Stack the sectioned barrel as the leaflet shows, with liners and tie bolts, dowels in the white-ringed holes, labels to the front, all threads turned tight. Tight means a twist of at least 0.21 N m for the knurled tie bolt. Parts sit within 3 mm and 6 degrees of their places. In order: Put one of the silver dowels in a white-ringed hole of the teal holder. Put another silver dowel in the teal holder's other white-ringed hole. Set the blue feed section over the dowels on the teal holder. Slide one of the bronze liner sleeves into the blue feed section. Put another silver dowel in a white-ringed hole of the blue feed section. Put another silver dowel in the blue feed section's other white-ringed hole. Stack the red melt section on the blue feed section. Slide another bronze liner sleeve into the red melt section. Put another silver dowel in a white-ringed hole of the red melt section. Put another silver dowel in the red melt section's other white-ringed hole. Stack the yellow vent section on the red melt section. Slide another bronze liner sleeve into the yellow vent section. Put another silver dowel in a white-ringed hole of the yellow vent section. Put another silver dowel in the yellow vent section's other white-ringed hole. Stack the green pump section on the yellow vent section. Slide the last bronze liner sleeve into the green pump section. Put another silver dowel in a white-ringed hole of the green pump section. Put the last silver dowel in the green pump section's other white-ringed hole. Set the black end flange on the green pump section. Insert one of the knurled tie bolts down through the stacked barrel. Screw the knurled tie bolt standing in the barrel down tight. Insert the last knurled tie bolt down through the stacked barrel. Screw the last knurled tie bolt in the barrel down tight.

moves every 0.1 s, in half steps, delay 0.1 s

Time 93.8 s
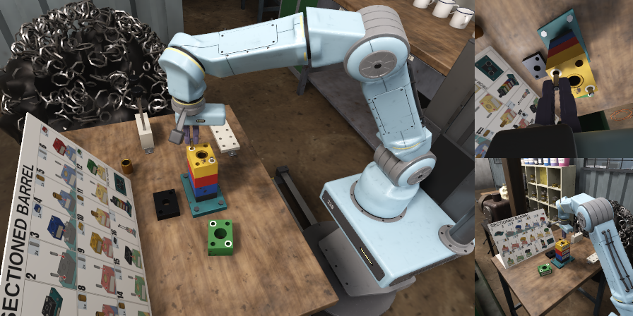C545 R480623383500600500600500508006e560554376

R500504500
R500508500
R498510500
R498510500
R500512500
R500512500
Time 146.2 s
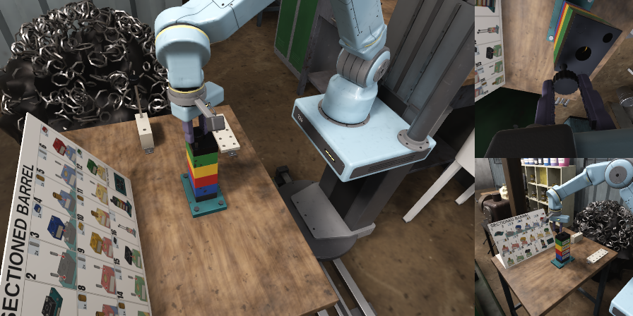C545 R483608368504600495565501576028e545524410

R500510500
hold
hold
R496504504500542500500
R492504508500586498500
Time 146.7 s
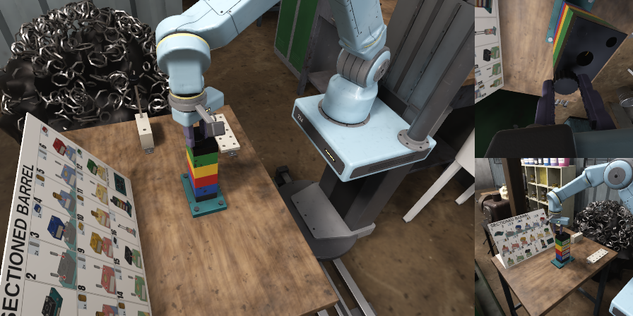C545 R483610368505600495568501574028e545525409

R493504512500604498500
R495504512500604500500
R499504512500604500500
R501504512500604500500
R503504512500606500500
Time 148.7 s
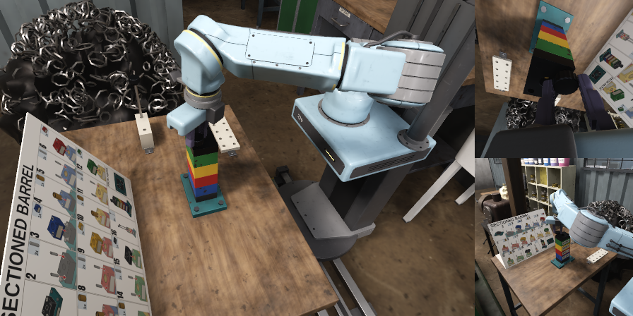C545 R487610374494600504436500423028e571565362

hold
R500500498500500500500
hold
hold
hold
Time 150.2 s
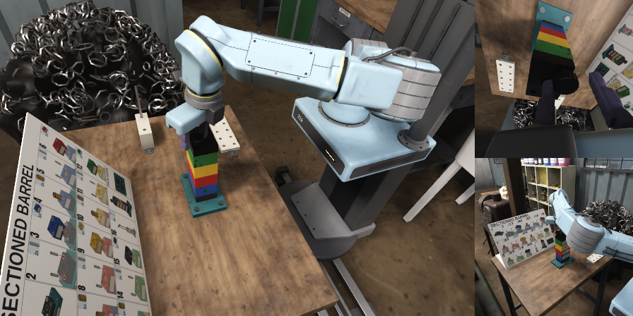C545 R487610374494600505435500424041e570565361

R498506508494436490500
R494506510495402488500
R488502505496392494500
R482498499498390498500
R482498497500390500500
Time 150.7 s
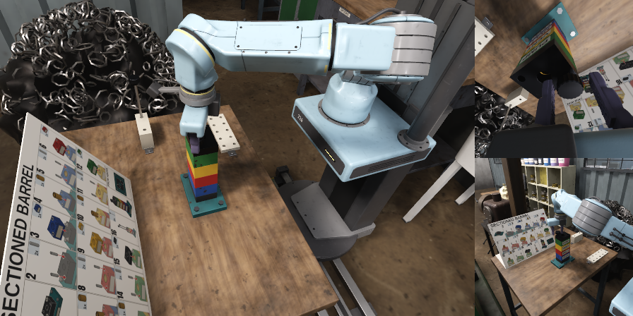C545 R485611376500600500514500401041e565550371

R482498495500388500500
R484498489500392500500
R487498487500390500500
R491500486500390500500
R493500484500392500500
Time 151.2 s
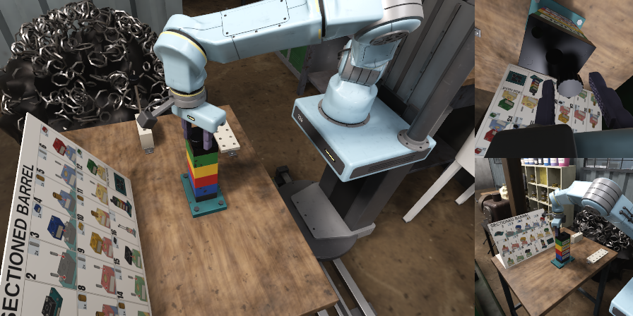C545 R481611373500600500588500453041e560540380

R497500482500390500500e485478529
R501498482500390500500
R505498482500392500500
R507500484500392500500
R513500487500392502500
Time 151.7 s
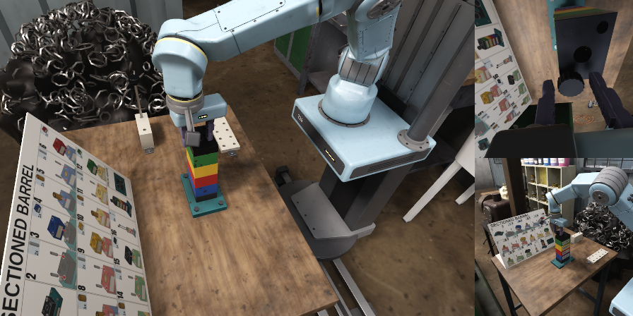C545 R481611368500600500579500562041e555532391

R515500489500390502500
R516500493502390500500
R516500495502392500500
R518500499500392500500
R518500505500392500500e495482530
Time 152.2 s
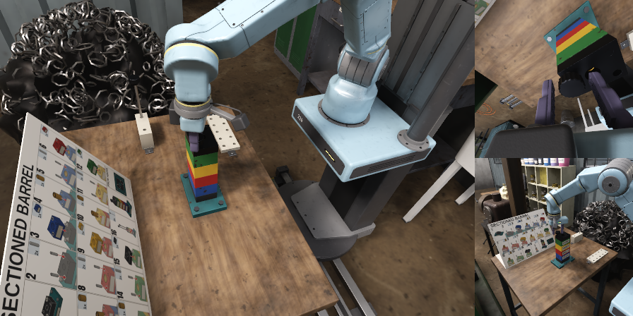C545 R485611366500600500496500600041e553527398

R518500507502392500500
R516500509502392500500
R511498515500392500500
R509500516500390500500
R507500518500392500500
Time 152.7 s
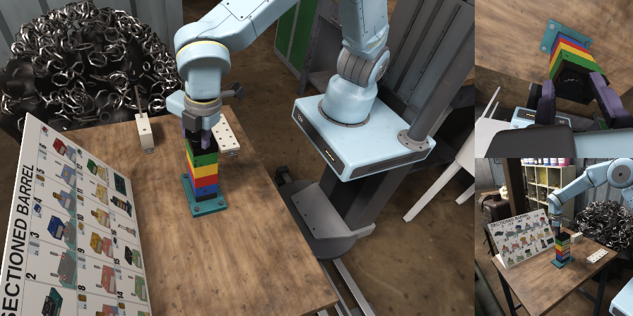C545 R489611369500600500412500547041e550523407

R499500516500392500500
R491500516500394500500
R489500512500412500483
R494500506500454500500
hold
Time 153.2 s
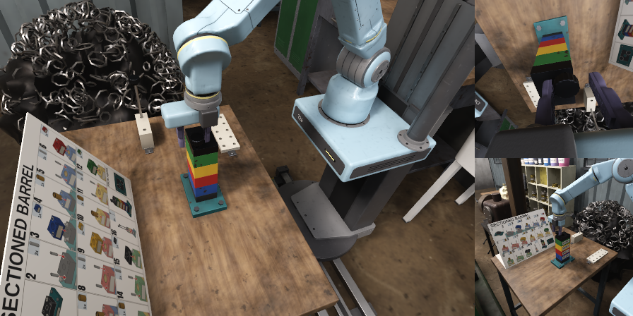C545 R489611372501600500410501457034e545521417

hold
hold
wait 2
R498500500500502502490
hold
hold
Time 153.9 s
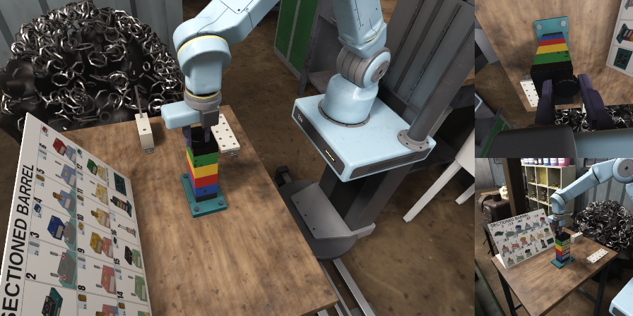C545 R489611372500600500410500457028e545521417

R498500498500518500500
R498500494500560500500e515502479
R498500490498596500500
R497500488500610500500
R495500488500612500500
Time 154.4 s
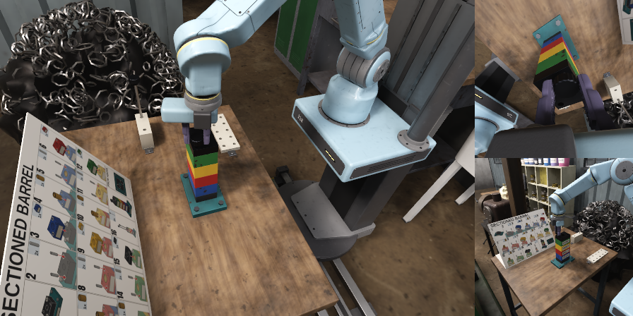C545 R489611370501600500401501516028e548522411

R493500488500614500500
R490500490500612500500
R488500491500612500500
R488500493500612500500e516514461
R486500497498612500500e516516461
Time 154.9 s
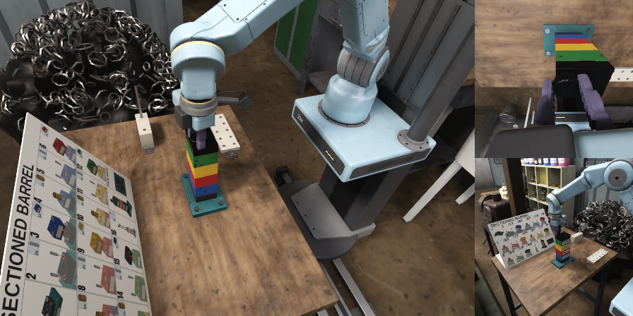C545 R487611368500600500465500594028e552525402

R486500499498612500500
R488500501500612500500
R488500503500610500500
R490500506498608500500
R492500508498608500500
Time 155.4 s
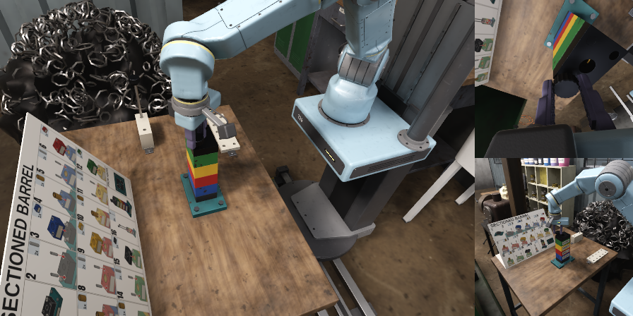C545 R483611368500600500556500583028e554529395

R494500510500610500500
R498500510500610500500e520526461
R500500510500612500500
R502500510500610500500
R504502510500610500500
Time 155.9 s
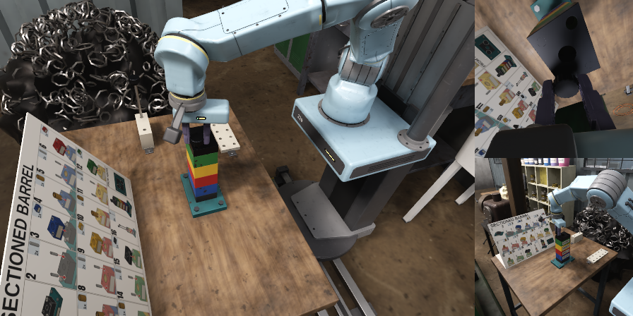C545 R482611372500600500598500482028e559537383

R508502508500608500500
R510502506500610500500
R512502505500608500500
R512502503500610500500e522548457
R514502501500612500500e522556455
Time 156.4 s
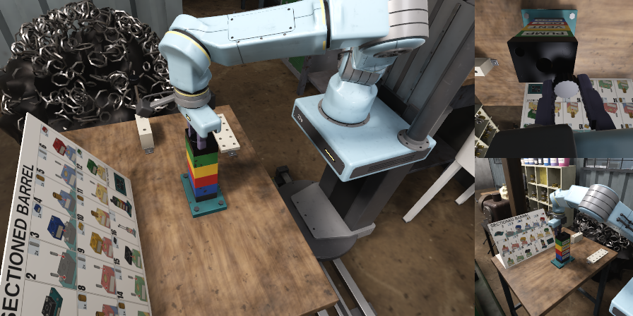C545 R484611375501600500536500407028e564547373

R514502497500612500500
R514502495500608500500
R512502493500610500500
R510502492500592500500
R504502494500548500500
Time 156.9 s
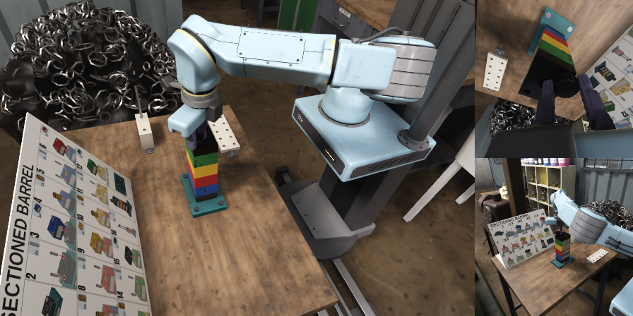C545 R487611374500600500446500416028e568559365

R502502496
hold
hold
R500500500500500500500
hold
hold
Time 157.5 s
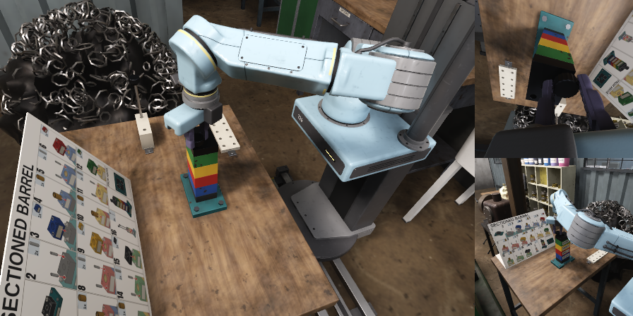C545 R488611374500600500434500424028e568563363

hold
R500500500500500500500
hold
hold
hold
R500500500500500500513
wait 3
R500500500500494500500
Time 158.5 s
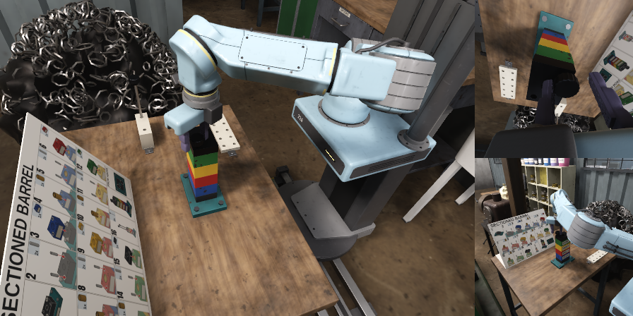C545 R488611374500600500434500425041e568563363

R496502506500456500500
R493502512500412500500
R487500511500394500500
R484498505500392502500
R482500499500390502500
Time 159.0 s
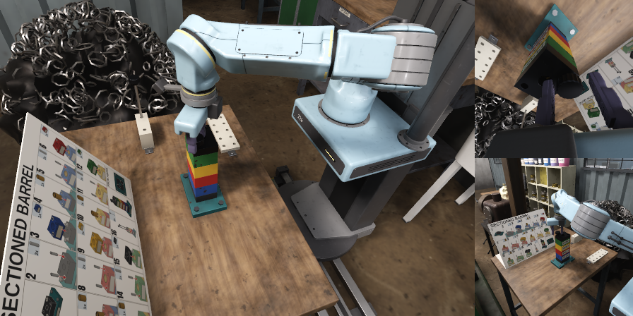C545 R486611376500600500493500400041e566551370

R482498497500390500500
R482498491500390500500
R485498487500392500500
R489498485500390500500
R491500484500390500500
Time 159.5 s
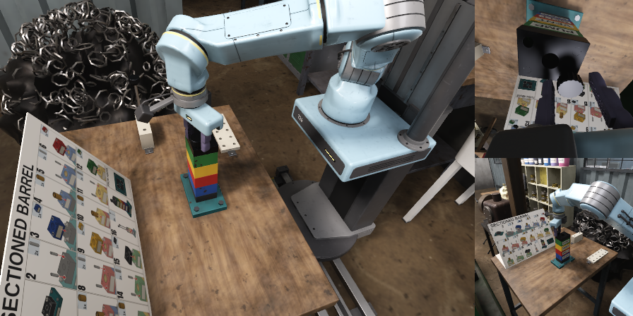C545 R481611374500600500583500445041e560539381

R497500482500392500500
R501498482500392500500e485478527
R503498484500392500500
R505500482500392500500
R509500484500390500500
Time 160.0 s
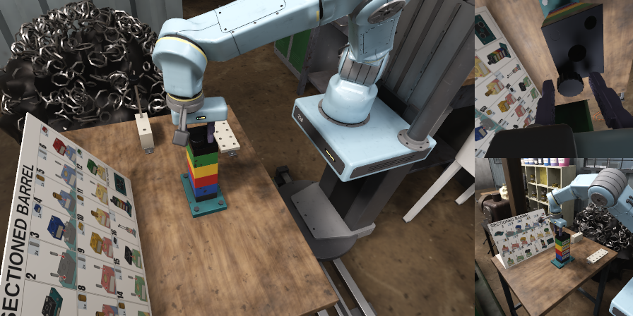C545 R481611369500600500594500534041e556534388

R515500487502390500500
R516500491502392500500
R516500495500390500500
R518500499500390500500
R518498501500390500500
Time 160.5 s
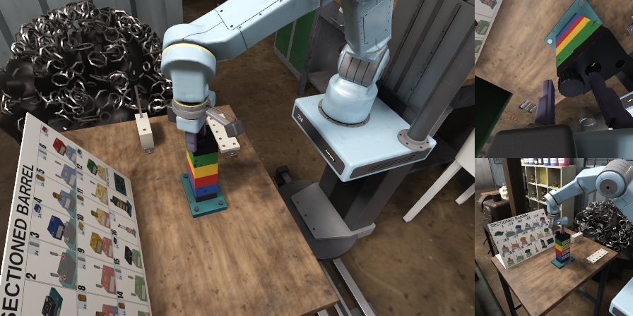C545 R484611366500600500518500598041e553528397

R518500505500392500500e497482530
R516500509500392502500
R516500511500390500500
R511498517502390500500
R507500518502392500500
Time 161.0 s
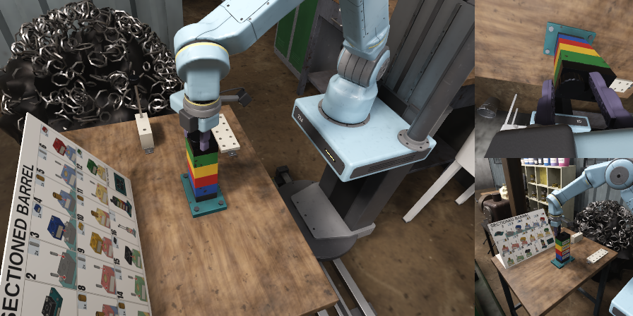C545 R489611368500600500417500556041e550522408

R503500516500392500500
R495500516500392500500
R489500514500396502483
R492500510500430500500
R496500504500474500500
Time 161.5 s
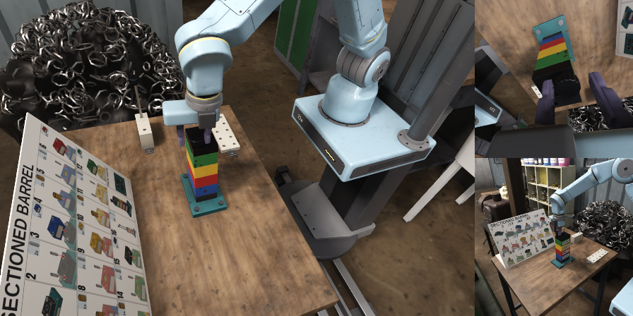C545 R489611372500600500405500468040e546521416

hold
R498500500500502500492
hold
R498500500500504500500
R498500496500538500500
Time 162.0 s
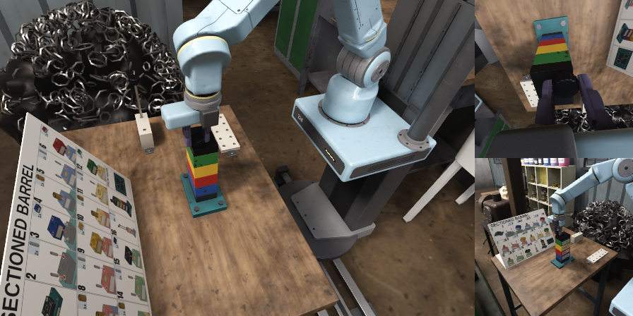C545 R489611373500600500410500457028e545521417

R498500490500582500500
R499500488498606500500e522506465
R497500486498612500500
R493500488500614500500
R491500488500614500500
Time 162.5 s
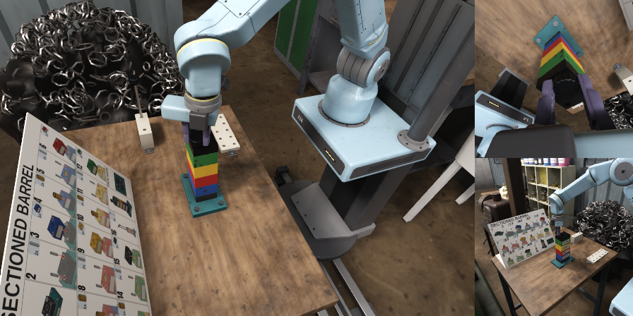C545 R489611370500600500407500536028e549522409

R488500491500614500500
R488500493500612500500
R486500495500614500500
R486500497498610500500
R486500501498612500500e514518463
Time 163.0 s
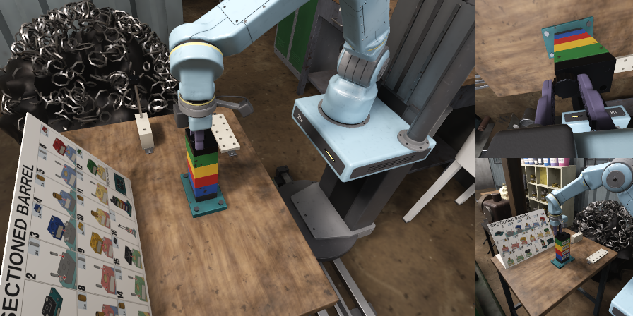C545 R486611368500600500475500597028e552525402

R488500503498610500500
R488500505500612500500
R490500508500610500500
R494500510498608500500
R496500510498608500500
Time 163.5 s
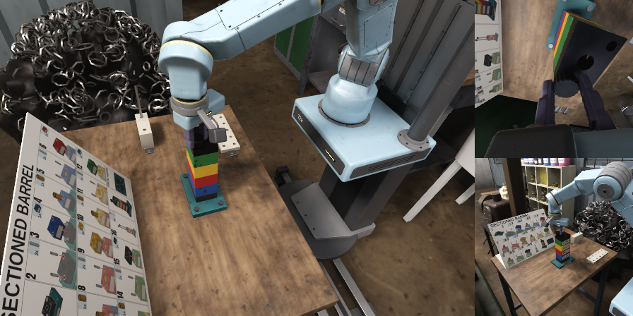C545 R483611369500600500572500569028e555531392

R497502512500608500500e518528461
R499502512500610500500
R504502510500608500500
R506502510500608500500
R508502508500608500500
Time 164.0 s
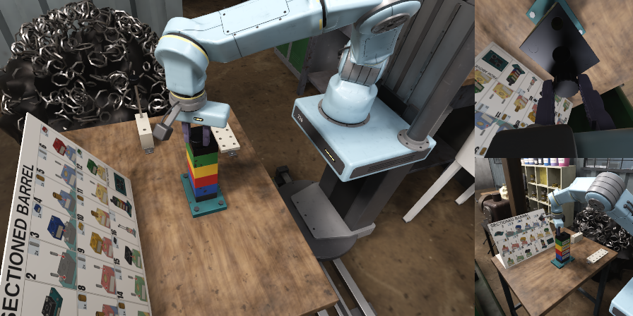C545 R482611373500600500593500463028e560539381

R510502506500610500500
R512502505500612500500
R514502503500608500500
R514502499500608500500e520556457
R514502497500608500500
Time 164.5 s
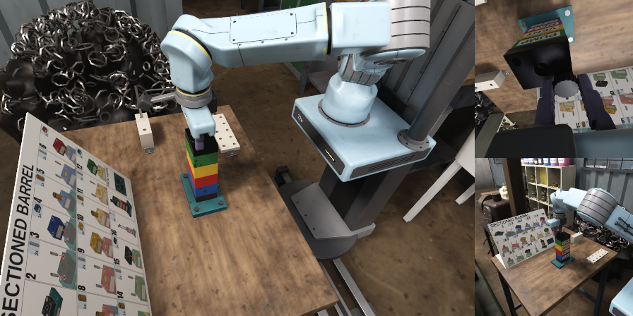C545 R485611375500600500515500401028e566551370

R514504495500610500500
R512504493500606500500
R508504492502572500500
R504504494502528500500
hold
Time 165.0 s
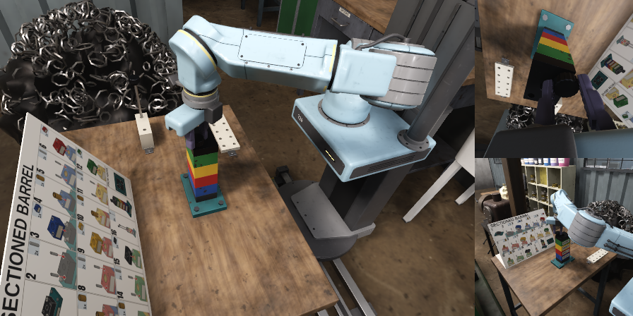C545 R487611374500600500437500423028e568562364

hold
R500500500500500500500
hold
hold
hold
R500500498500498500513
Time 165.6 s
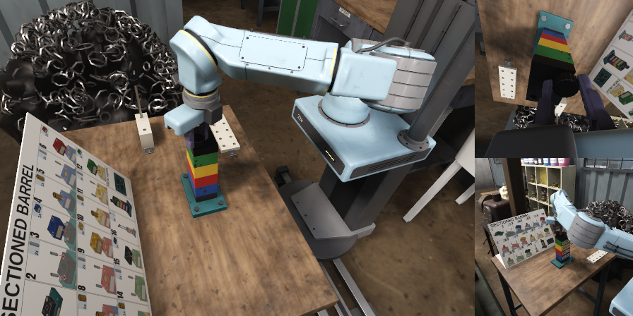C545 R487611374500600500434500425028e568562363

hold
hold
hold
R498500500500488500500
R496502508500446500500
